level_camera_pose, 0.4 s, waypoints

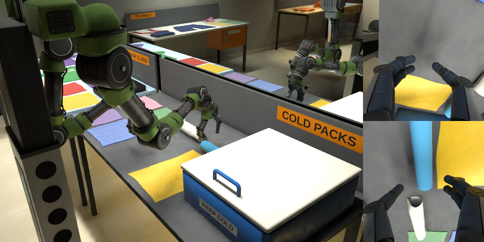R 108 738 1421, 0 100 1, -81 1 -59, 82, tips 0 -50 145, 12 49 147, -12 49 147. L -235 716 1436, 0 100 1, 67 0 74, 34, tips 0 26 146, 12 -25 146, -12 -25 147. Base. Camera 1644, -2 42 91, 100 4 0
R527684605500600501419501441082t500500500i500500500m500500500 L441679609500600501567500574034t500500500i500500500m500500500 B500500500

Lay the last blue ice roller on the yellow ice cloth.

R527684605501600500419501441082t500499500 L441679609500600500567500574034m500500499 B501460502
